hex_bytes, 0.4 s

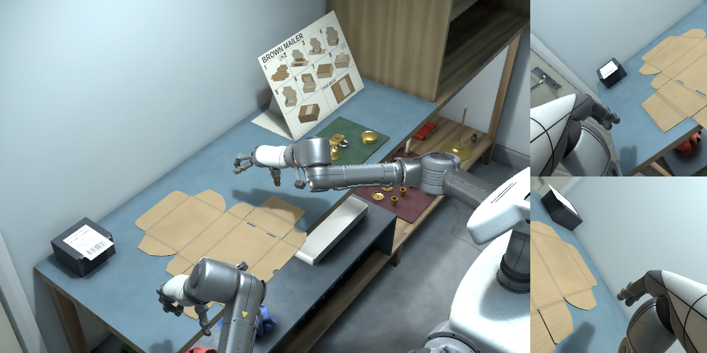R -48 1192 1428, -26 89 36, -91 -35 21, 104, tips 9 -10 133, 26 112 135, 6 113 135, -11 43 72. L -193 1149 905, 0 100 0, 78 0 -63, 104, tips 9 10 133, 26 -112 135, 6 -113 135, -11 -43 71. Base. Camera 1289, -1 64 77, 100 2 0

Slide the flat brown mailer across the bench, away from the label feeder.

8C06248ADBE79FEB05000800800800800800800800800800800800800800800800800800800000800800800800800800800800800800800800800800800
